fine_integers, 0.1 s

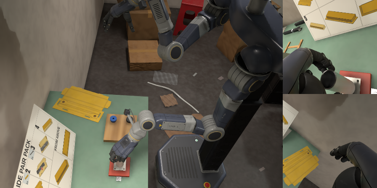R 541 -116 519, 0 0 -100, 100 0 0, 96, tips 15 -12 123, 21 106 124, 4 106 125, -13 107 122, -28 104 102. L 536 288 122, 1 -2 -100, -84 -54 0, 42, tips 15 -18 124, 24 -75 125, 6 -75 125, -10 -41 64, -22 -39 59. Base. Camera 546 842 1173, -9 -66 -75, -100 6 7
54120,-11636,51898,22217,22206,-47,9600,1492,-1204,12306,2112,10566,12424,394,10633,12532,-1256,10669,12162,-2816,10436,10223,53608,28781,12250,27428,-15083,203,4191,1496,-1819,12431,2397,-7501,12541,599,-7518,12503,-977,-4109,6438,-2176,-3933,5895,0,0,0

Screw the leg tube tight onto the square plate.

54154,-11648,51896,22219,22211,-51,9600,1492,-1200,12307,2112,10562,12425,393,10631,12533,-1256,10666,12164,-2816,10434,10224,53704,28850,12265,30013,-9208,-26,4182,1449,-1820,12432,2399,-7504,12539,597,-7503,12501,-977,-4009,6538,-2076,-3933,5995,-6,-1,0
